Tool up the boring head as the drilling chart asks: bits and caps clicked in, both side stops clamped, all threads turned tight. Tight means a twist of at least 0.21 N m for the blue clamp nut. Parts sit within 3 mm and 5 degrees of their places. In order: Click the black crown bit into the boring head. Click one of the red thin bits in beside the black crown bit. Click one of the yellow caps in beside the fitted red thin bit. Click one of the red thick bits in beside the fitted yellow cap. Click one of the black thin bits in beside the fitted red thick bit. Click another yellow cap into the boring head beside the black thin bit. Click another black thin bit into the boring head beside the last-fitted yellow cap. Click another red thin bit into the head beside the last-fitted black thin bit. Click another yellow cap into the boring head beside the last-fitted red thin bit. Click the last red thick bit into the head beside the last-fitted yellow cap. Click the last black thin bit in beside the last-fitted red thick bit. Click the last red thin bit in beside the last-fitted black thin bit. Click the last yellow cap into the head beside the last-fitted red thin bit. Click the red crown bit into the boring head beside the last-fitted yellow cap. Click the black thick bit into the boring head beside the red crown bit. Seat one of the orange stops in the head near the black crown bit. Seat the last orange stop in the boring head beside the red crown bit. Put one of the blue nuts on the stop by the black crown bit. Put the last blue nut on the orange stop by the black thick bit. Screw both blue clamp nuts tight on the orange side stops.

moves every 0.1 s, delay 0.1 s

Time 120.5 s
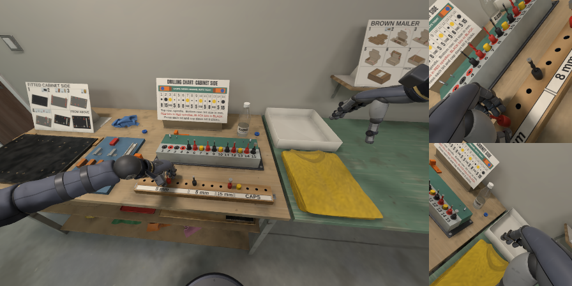C541 R598563339500600500482500598096t515488623i521606624m504606625r487607622l472604602e631524241 L449636342500600500455500411028t515475624i521431626m504432625r488431622l472429609e373577274

Lt500495500i500506500m500505500r500506500l500505500
Lt500494500i500506500m500506500r500506500l500506500
Li500506500m500506500r500506500l500506500
Lt500495500i500506500m500506500r500506500l500506500
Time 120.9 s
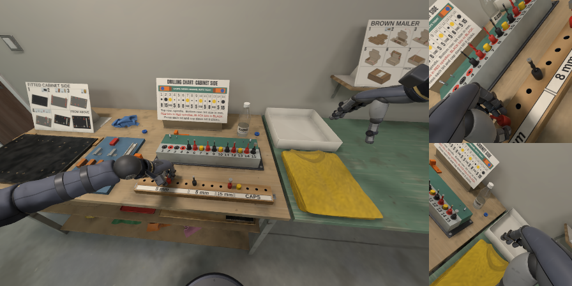C541 R598563339500600500482500598096t515488623i521606624m504606625r487607622l472604602e631524241 L449636342500600500455500411017t515470625i521438626m504438626r488438622l472436609e373577274

Lt500500499i500501499m500506499r500506500l500506500
Lm500504499r500506500l500506500
Lt501488497i499507498l500505500
Lt502479494i499511497m501502498
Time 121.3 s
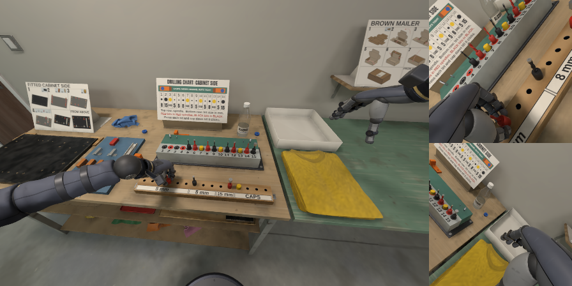C541 R598563339500600500482500598096t515488623i521606624m504606625r487607622l472604602e631524241 L449636342500600500455500411014t515471625i521440625m503444626r487446622l472444610e373577274

Lm501503498
Li500511496
L500493501i499512496m500505498
L500480501m500506498
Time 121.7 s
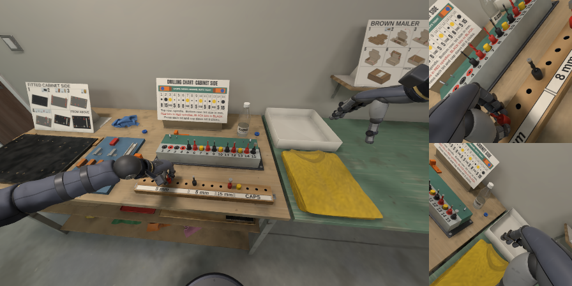C541 R598563339500600500482500598096t515488623i521606624m504606625r487607622l472604602e631524241 L449636342500600500455500411011t514467624i521440626m504442626r488448622l472447610e373577274

L500466501t502482494i499513496
L501456503
L503459513t503479493i499514495m501506497
L507470530t503477492i498515494
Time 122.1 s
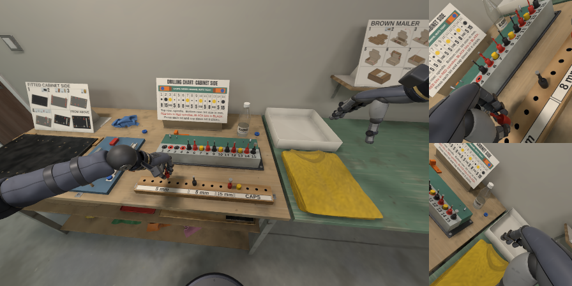C541 R598563339500600500482500598096t515488623i521606624m504606625r487607622l472604602e631524241 L449623343500600500455500411010t514467624i522441626m504443626r488448622l472447610e372572274

L510484544m501507497e521496532
L512493550i499516494e525498534
L512496551e528501533
L512496551e530501532
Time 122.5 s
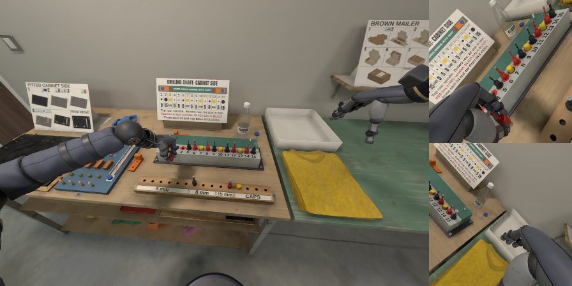C541 R598564339500600500482500598096t515488623i521606624m504606625r487607622l472604602e631524241 L453615359500600500455500411010t514467624i521440626m504443626r488448622l472447610e380571286

L511497549e531499530
L511498547
L508503536
L504512518
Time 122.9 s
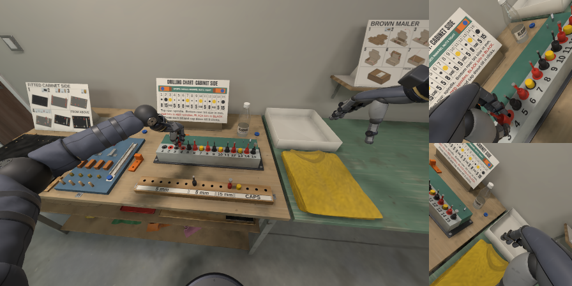C541 R598564339500600500482500598096t515488623i521606624m504606625r487607622l472604602e631524241 L458614382500600499455499411010t514467624i522440626m504443626r488448622l472447610e395571301

L500515505
hold
hold
hold
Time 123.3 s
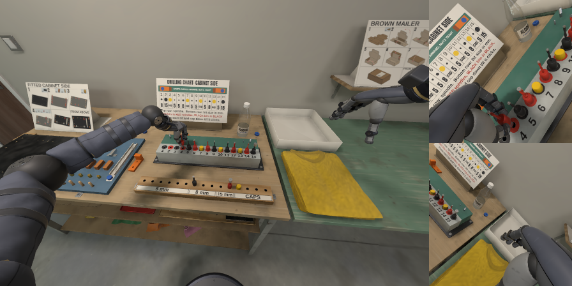C541 R598564339500600500482500598096t515488623i521606624m504606625r487607622l472604602e631524241 L459618385500600500455500411010t514467624i522440626m504443626r488448622l472447610e397573302

hold
L500503500
L500506499
L500508499
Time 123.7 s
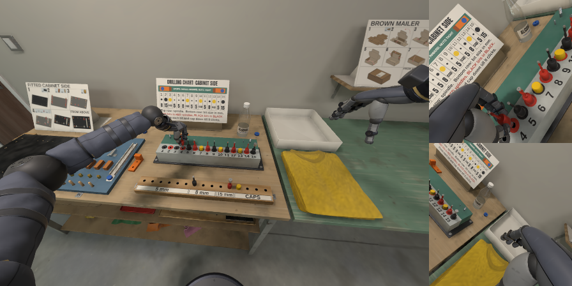C541 R598564339500600500482500598096t515488623i521606624m504606625r487607622l472604602e631524241 L459618385500600500455500411010t514467624i522440626m504443626r488448622l472447610e396573301

L500507500
L500504500
hold
L500502500
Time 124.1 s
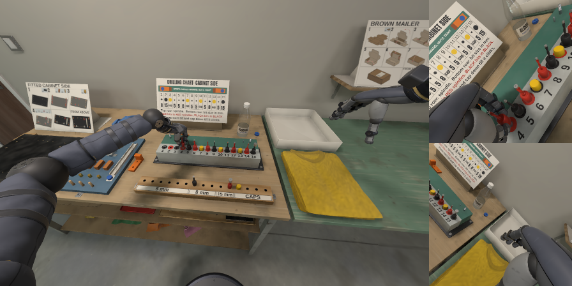C541 R598564339500600500482500598096t515488623i521606624m504606625r487607622l472604602e631524241 L459621385500600500455500411010t514467624i522440626m504443626r488448622l472447610e397574301

hold
L500502500t504474490i498518493m500508496
L500507500t505470487i498521491m500509495
L500513500t505469486m500510495
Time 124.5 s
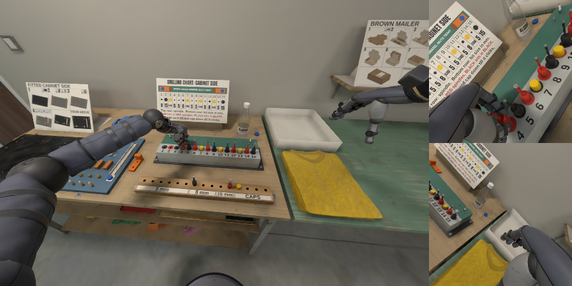C541 R598564339500600500482500598096t515488623i521606624m504606625r487607622l472604602e631524241 L459621385500600500455500411010t514466624i521440626m504443626r488448622l472447610e397574301

L499517500m501509496
L499518501i501522490m501508496
L499519501
L500520501t503468486i500520492
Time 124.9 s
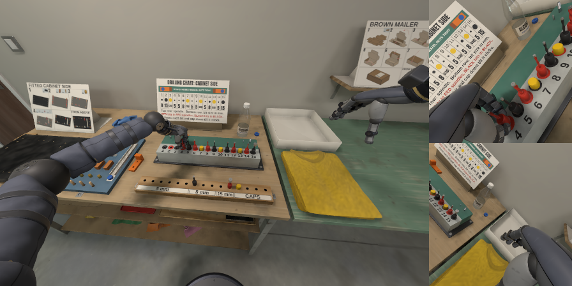C541 R598563339500600500482500598096t515488623i521606624m504606625r487607622l472604602e631525242 L459623386500600502455502411009t516466624i520440626m503444625r488448622l472447610e397576302

L501517501
L501511501
L501507501
L501503501
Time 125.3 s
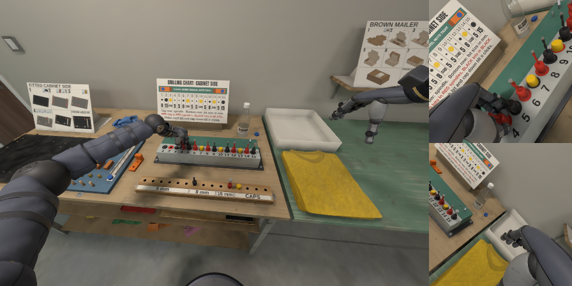C541 R598563339500600500482500598096t515488623i521606624m504606625r487607622l472604602e631525242 L459625385500600501455501411008t515466624i524442625m503444624r488448622l472447610e397577302

L501501502
L501499502
L501498501
hold
hold
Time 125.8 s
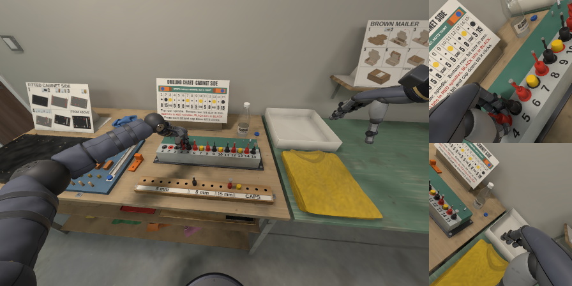C541 R598563339500600500482500598096t515488623i521606624m504606625r487607622l472604602e631524241 L459625384500600500455500411008t515466624i524442626m503444625r488448622l472447610e397576301

hold
Lt503476490i497514494m501506497
Lt501492497i499505498m500502499
Lt500501500i500499500m500499500r500499500l500499500
Lt500502500i500498500m500498500r500497500l500497500
Lt500502500i500497500m500496500r500496500l500496500
Lt500503500i501496500m500496500r500495500l500495500
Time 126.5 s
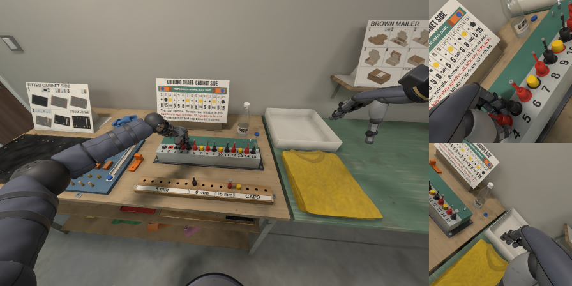C541 R598564339500600500482500598096t515488623i521606624m504606625r487607622l472604602e631524241 L459625384500600500455500411013t515470624i524440626m503442625r488446622l472445609e397576301

Lt500507500i499491500m500490500r500486500l500486500
Lt500507500i498493500
Lt500503500m501494501l501490500
Lr500496500
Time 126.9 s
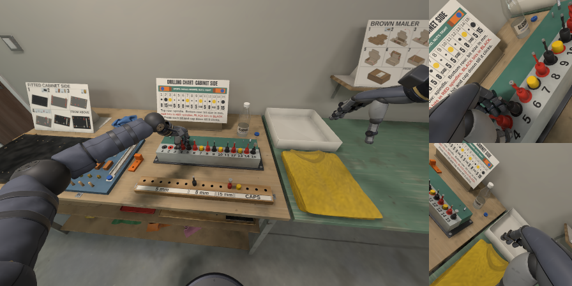C541 R598564339500600500482500598096t515488623i521606624m504606625r487607622l472604602e631524241 L459625385500600500455500411029t515476624i522432626m503432625r487433622l472431610e397576301

Li499500500m501500500
Lt500499500
L500498500
L500486500
L501471499e498484503
L505460496
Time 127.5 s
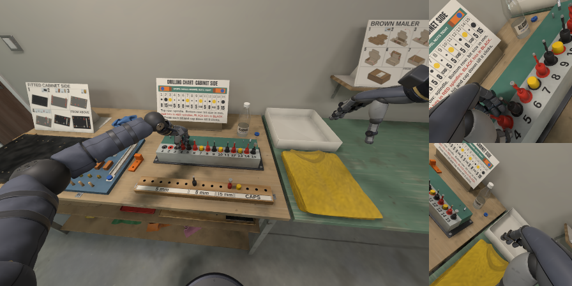C541 R598564339500600500482500598096t515488623i521606624m504606625r487607622l472604602e631524241 L459623384500600500455500411028t515475624i521432626m504432625r487431622l473429610e397575301

L512458490
L526473480
L538492472
L544505467
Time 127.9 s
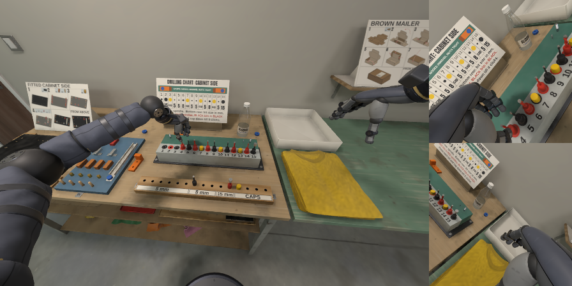C541 R598563339500600500482500598096t515488623i521606624m504606625r487607622l472604602e631524241 L465607380500600501455501411028t515475624i521432626m504432625r487431622l473429610e397568302

L545507467e513502508
L544507467e515500509
L544506467e519504510
L544506467e523506511
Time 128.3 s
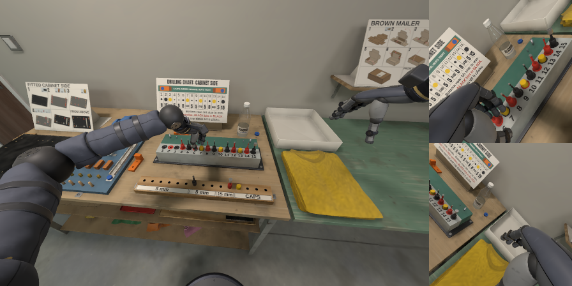C541 R598563339500600500482500598096t515488623i521606624m504606625r487607622l472604602e631524241 L483609366500600501455500411028t515475624i521432626m504432625r487431622l473429610e402569306

L544506467e527505512
L544506467
L544506467
L544506467
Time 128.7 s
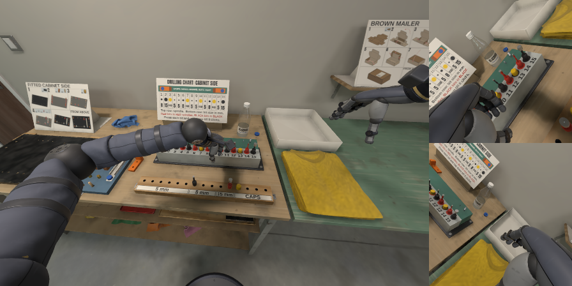C541 R598564339500600500482500598096t515488623i521606624m504606625r487607622l472604602e631524241 L502612352500600500455500411028t515475624i521432626m504432625r487431622l473429610e413571310

L543507467
L538518471e534509506
L530529477
L517538487
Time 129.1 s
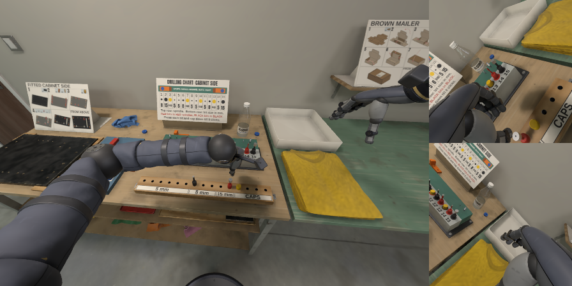C541 R598563339500600500482500598096t515488623i521606624m504606625r487607622l472604602e631524241 L520617339500600500455500411028t515475624i521432626m504432625r487431622l473429610e428575314

L506542495
L500537500
L499526500
L499513500
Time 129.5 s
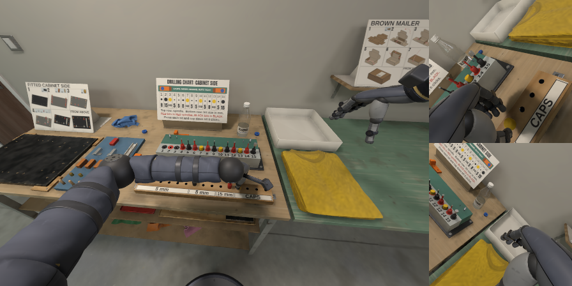C541 R598563339500600500482500598096t515488623i521606624m504606625r487607622l472604602e631524241 L525633335500600500455500411028t515475624i521432626m504432625r487431622l473429610e432584312

hold
hold
L500500500
Lt500495500i500505500m500504500r500505500l500504500
Li500506500m500505500r500506500
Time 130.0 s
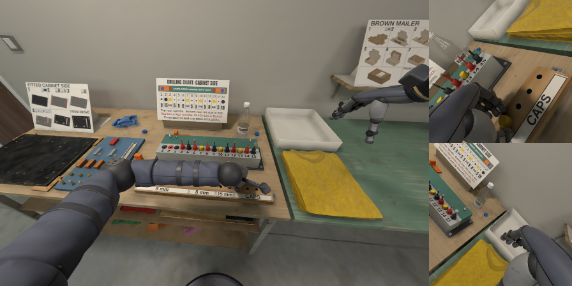C541 R598563339500600500482500598096t515488623i521606624m504606625r487607622l472604602e631524241 L525636336500600500455500411026t515474624i521433626m504433625r487432622l473430610e432586312

Lt500495500i500506500r500506500l500505500
Lt500495500i500506500m500505500r500506500l500506500
Lt500501500i500506500m500505500r500506500l500506500
Li500502499m500505500r500506500l500506500
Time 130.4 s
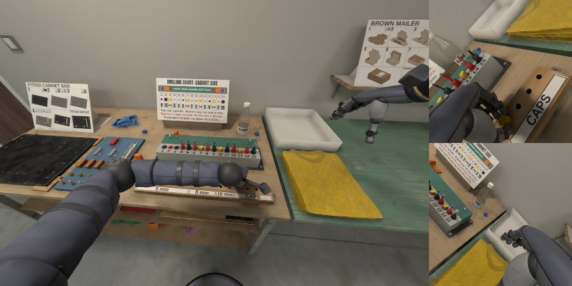C541 R598563339500600500482500598096t515488623i521606624m504606625r487607622l472604602e631524241 L525636335500600500455500411016t515470625i521438626m504438625r487439622l473436610e432586312

Lt500501499m500505500r500506499l500506500
Lm500505500r500506499l500506499
Lt500497500i500501500m500500499r500503500
Lt501489498i500505499m500501499
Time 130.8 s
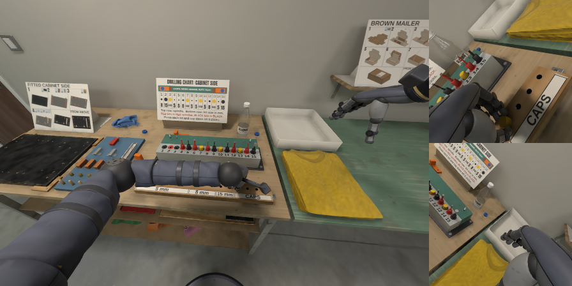C541 R598563339500600500482500598096t515488623i521606624m504606625r487607622l472604602e631524241 L525636336500600500455500411016t515473624i521440625m504443626r487446621l472444609e432586312

Lt501482495i499509498m500503498
Lt501482495i499509497m500505498
L500497500t501485496
L500486500i499511496m501506497r500501500e499491503
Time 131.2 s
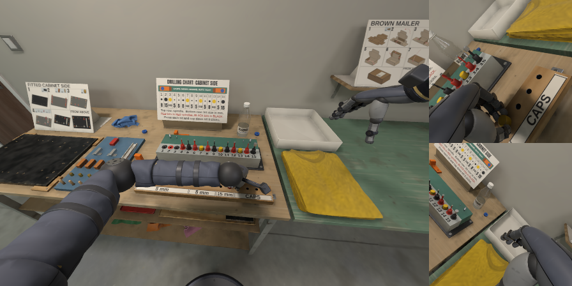C541 R598563339500600500482500598096t515488623i521606624m504606625r487607622l472604602e631524241 L525636335500600500455500411013t515469624i521440626m503442625r487447622l472445609e432586312

L500472500e499482506
L499459500t501485496
L498452501
L492452505
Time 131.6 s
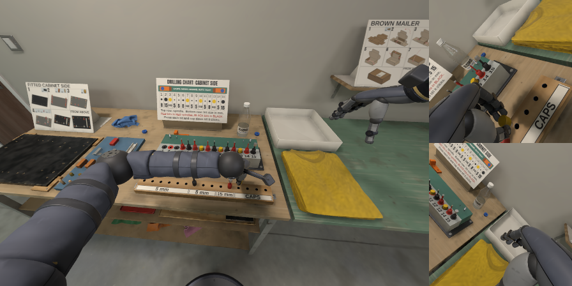C541 R598563339500600500482500598096t515488623i521606624m504606625r487607622l472604602e631524241 L525623336500600500455500411013t515469624i521440625m504442625r487447622l472445609e432580314

L484457511
L472473519e475481499
L461488526
L455497530
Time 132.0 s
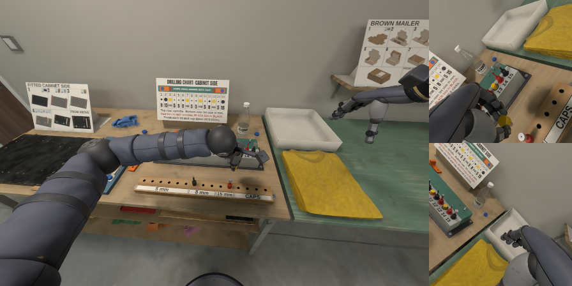C541 R598563339500600500482500598096t515488623i521606624m504606625r487607622l472604602e631524241 L516608342500600500455500411013t515469624i521440625m504442625r487448622l472445609e426571315

L455499531
L455499530
L456498529t501482494i500512496m500506498
L456498530t501484495i500511496
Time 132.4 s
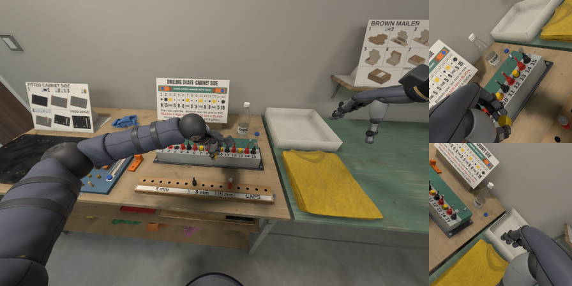C541 R598563339500600500482500598096t515488623i521606624m504606625r487607622l472604602e631524241 L497607354500600500455500411013t515469624i521440625m504442625r487448622l472445609e410570310

L456499530t501482494e475497487
L455499530t502484495e478495488
L455498530t502482494i499512496m501507497e480496488
L455498530t502479493i499513495e484497490
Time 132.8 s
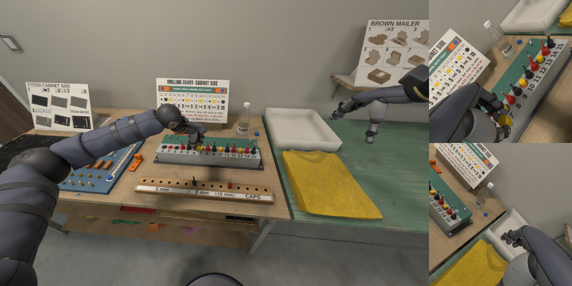C541 R598563339500600500482500598096t515488623i521606624m504606625r487607622l472604602e631524241 L478607367500600500455500411013t515469624i522440625m504442625r487448622l472445609e399569304

L456499530i499514495m501508497
L456499530500500500500
L458501528i498514495
L466514522
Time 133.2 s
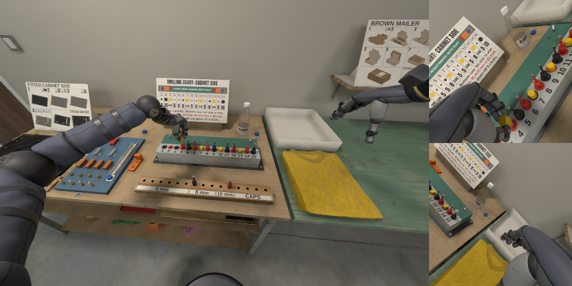C541 R598563339500600500482500598096t515488623i521606624m504606625r487607622l472604602e631524241 L459606380500600500455500411012t515469624i522441625m504442626r487448622l472445609e394568300

L478526515
L489529507
L497523502
L501513500t502482494i499512496m500507497
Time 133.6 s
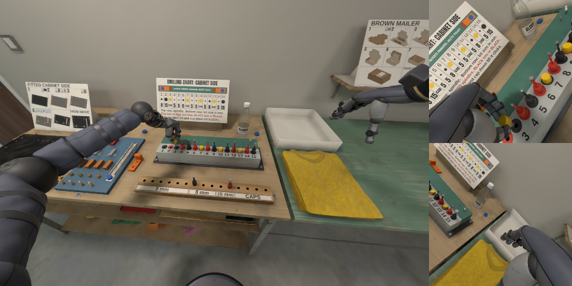C541 R598563339500600500482500598096t515488623i521606624m504606625r487607622l472604602e631524241 L451616385500600500455500411012t515469624i521440626m504442626r487448622l472445609e393572299

Lt502485495i499511496m500506497
hold
hold
L500502499
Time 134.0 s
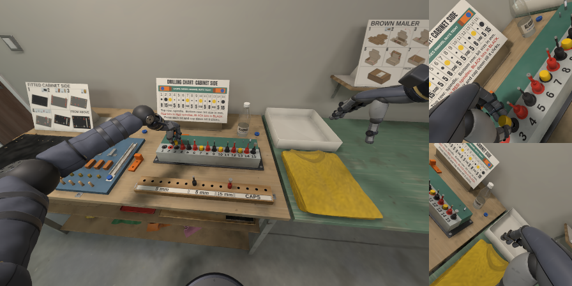C541 R598563339500600500482500598096t515488623i521606624m504606625r487607622l472604602e631524241 L451618385500600500455500411013t515470624i521441626m504443625r487448622l472445609e393573299

L500504499
L500506499
L500507500
hold
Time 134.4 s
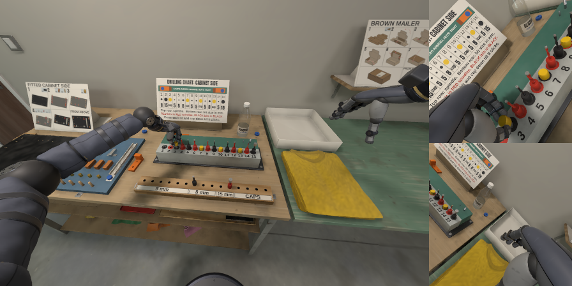C541 R598563339500600500482500598096t515488623i521606624m504606625r487607622l472604602e631524241 L451620385500600500455500411013t515470624i521441625m504443625r487448622l472445609e393574299

hold
hold
L500506499t501482494i500512495e500498501
L500511500t502479493i499514495m501507497
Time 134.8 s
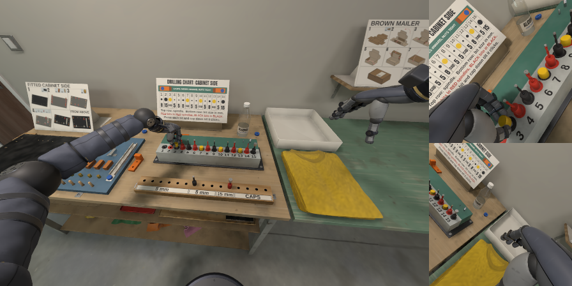C541 R598563339500600500482500598096t515488623i521606624m504606625r487607622l472604602e631524241 L451621385500600500455500411013t515470624i521441625m504443625r487448622l472445609e393575299

L500513500t502478493
L500513500
L500512499t502476492i499514495
L500513500t503473490i499516494m500508496
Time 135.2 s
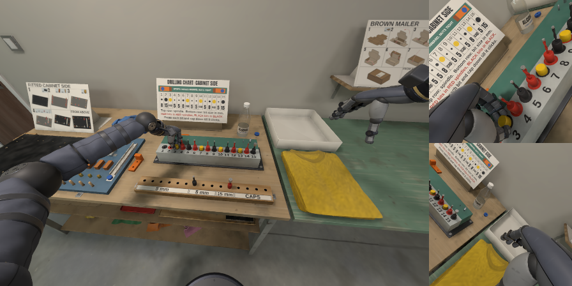C541 R598563339500600500482500598096t515488623i521606624m504606625r487607622l472604602e631524242 L451625386500600501455501411012t514470624i521441625m504443625r487448622l472445609e393576299

L500513500t503470488i499517493m500509496
Lt504467486
L499508500i500517493
L499504500
L499502500
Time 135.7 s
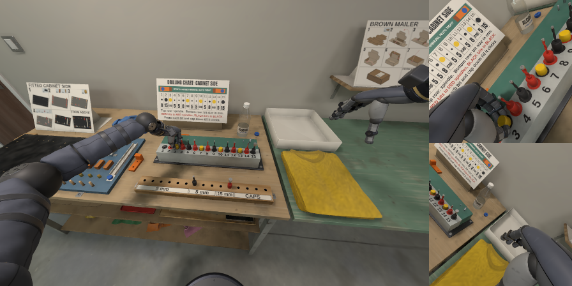C541 R598563339500600500482500598096t515488623i521606624m504606625r487607622l472604602e631524241 L451625386500600501455501411012t514469624i520441625m503443625r487448622l472445609e393576299

L500500500
L500499500
hold
Lt503476491i499514495m501507497
Lt503478492i499513495
Lt502483495i499510497m501505498
Lt500494499i500504499m500502499
Lt500501500i500499500m500499500r500499500l500499500
Lt500501500i500498500m500498500r500497500l500498500
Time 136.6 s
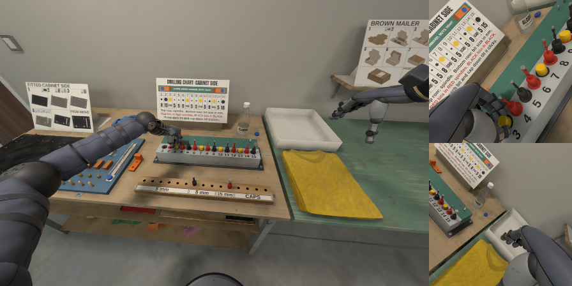C541 R598563339500600500482500598096t515488623i521606624m504606625r487607622l472604602e631524241 L451624385500600500455500411014t514470625i521440626m504442625r487447622l472445609e393575298

L500500500t500502500i500497500m500497500r500496500l500496500
Lt500503500i500496500m500496500r500495500l500495500
Lt500506500i500493500m500491500r500487500l500490500
Lt501504500l500491501
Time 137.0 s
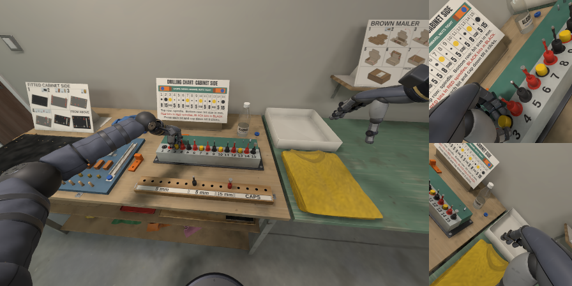C541 R598563339500600500482500598096t515488623i521606624m504606625r487607622l472604602e631524241 L451624385500600500455500411021t514473625i521436626m504438626r487442622l472440609e393575298

Lt501501500r500491500l500491500
Li500499500l500495500
hold
Lt500499500
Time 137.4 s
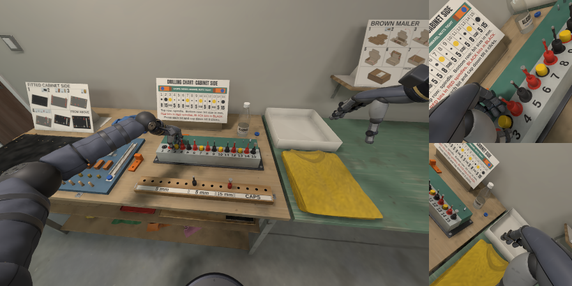C541 R598563339500600500482500598096t515488623i521606624m504606625r487607622l472604602e631524241 L451624385500600500455500411029t515475625i521431626m504431626r487431622l472430609e393575298

L500497500
L500486500
L501472499
L505461495
L513458490
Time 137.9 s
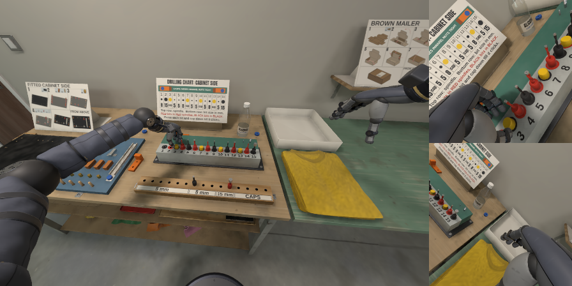C541 R598563339500600500482500598096t515488623i521606624m504606625r487607622l472604602e631524241 L451618385500600500455500411028t515475625i521431626m504431626r487431622l472430609e393573299

L526474480
L537493471e503496503
L542504467e505499504
L543505468
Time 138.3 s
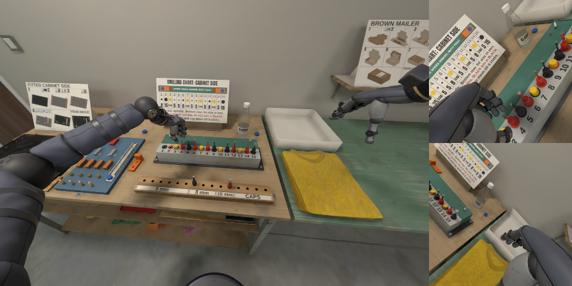C541 R598563339500600500482500598096t515488623i521606624m504606625r487607622l472604602e631524241 L461608377500600500455500411028t515475625i521431626m504431626r487431622l472430609e393569300

L544507467
L544507467
L543507467
L543506467
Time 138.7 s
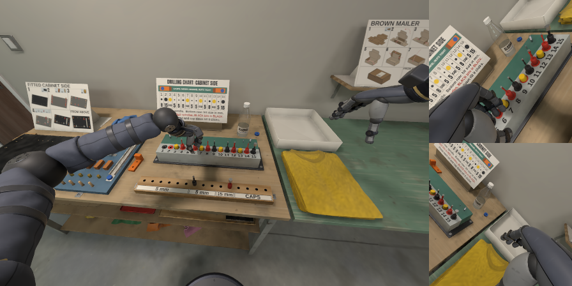C541 R598563339500600500482500598096t515488623i521606624m504606625r487607622l472604602e631524241 L480610363500600500455500411028t515475625i521431626m504431626r487431622l472430609e398570303

L543506467e525504513
L543506467e527504513
L543506467e531505513
L542508467e534507512
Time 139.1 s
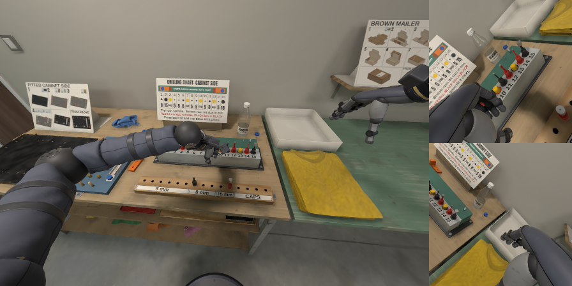C541 R598563339500600500482500598096t515488623i521606624m504606625r487607622l472604602e631524241 L498613349500600500455500411028t515475625i521431626m504431626r487431622l472430609e408573308

L536518472
L529529478
L516539487
L505541496
